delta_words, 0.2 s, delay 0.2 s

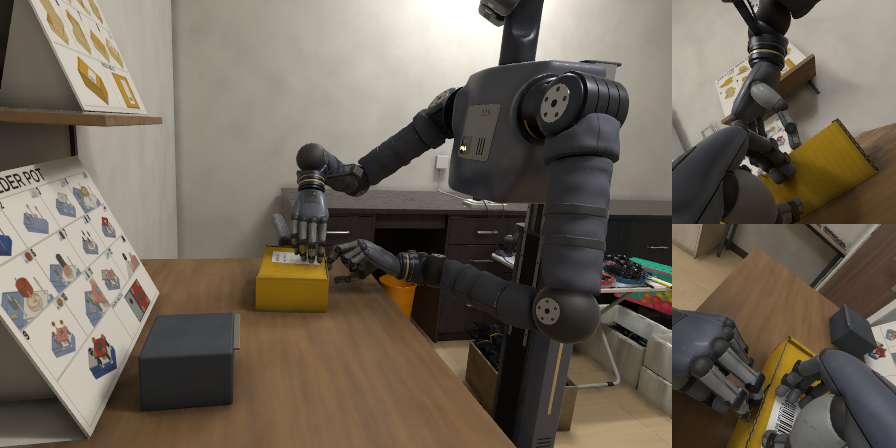R -26 271 907, 2 100 -1, 4 -2 -100, 36, tips 15 21 125, 21 72 126, 4 72 125, -13 73 122, -27 74 109. L 16 313 912, -85 53 -7, 52 85 4, 22, tips 16 -28 124, 23 -65 125, 6 -65 125, -10 -40 66, -21 -39 59. Base. Camera 1133, 1 22 98, 100 -5 0

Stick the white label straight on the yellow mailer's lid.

R right 3 down 5 away 3 tipright 1 open 13t509489500i500509500m500510500r500508500l500507500 L right 1 up 2 tipaway 0 open 12t499509500i501488500m500489500r500500500l500500500 B500500500
